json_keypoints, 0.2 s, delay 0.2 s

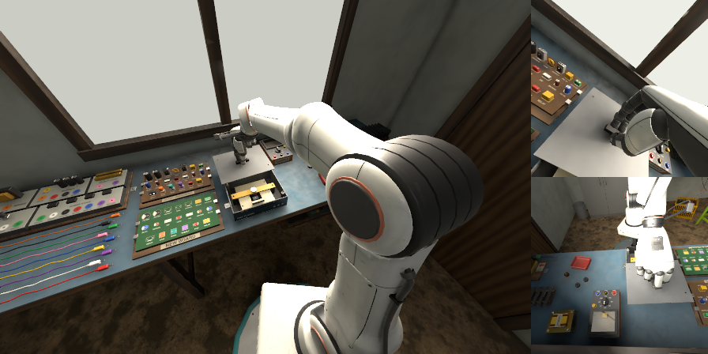R 614 312 110, 1 1 -100, 90 44 2, 8, tips 21 51 177, 33 80 178, 10 80 177, -14 61 80, -31 60 73. Base. Head 4 45. Camera 22 164 606, 70 5 -71, 8 -100 0
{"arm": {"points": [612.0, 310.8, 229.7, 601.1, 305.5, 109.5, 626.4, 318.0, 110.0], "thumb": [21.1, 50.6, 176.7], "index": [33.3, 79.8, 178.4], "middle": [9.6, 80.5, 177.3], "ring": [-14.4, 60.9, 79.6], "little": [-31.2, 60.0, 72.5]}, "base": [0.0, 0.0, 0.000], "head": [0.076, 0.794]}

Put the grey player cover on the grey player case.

{"arm": {"points": [536.2, 268.7, 232.3, 527.6, 265.0, 112.2, 545.6, 273.7, 112.3], "thumb": [24.2, 75.8, 167.4], "index": [30.8, 66.8, 173.3], "middle": [7.9, 70.2, 172.6], "ring": [-15.0, 61.8, 79.1], "little": [-30.7, 60.0, 72.5]}, "head": [0.077, 0.794]}
